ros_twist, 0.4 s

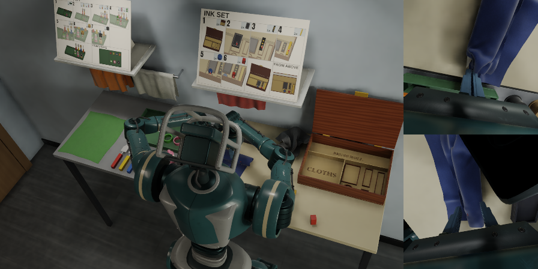R 464 97 51, -7 0 -100, 100 0 -7, 42. L 483 255 17, -1 0 -100, -100 0 1, 2. Base. Camera -568 -419 1512, 56 36 -75, 39 -91 -15

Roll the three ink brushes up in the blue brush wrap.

right_twist: {linear: {x: -0.001, y: 0.007, z: 0.000}, angular: {x: 0.00, y: 0.00, z: -0.02}}
right_gripper: {position: 0.034}
left_twist: {linear: {x: -0.001, y: 0.001, z: -0.002}, angular: {x: 0.00, y: 0.00, z: 0.00}}
left_gripper: {position: 0.004}
cmd_vel: {linear: {x: 0.000, y: 0.000}, angular: {z: 0.000}}
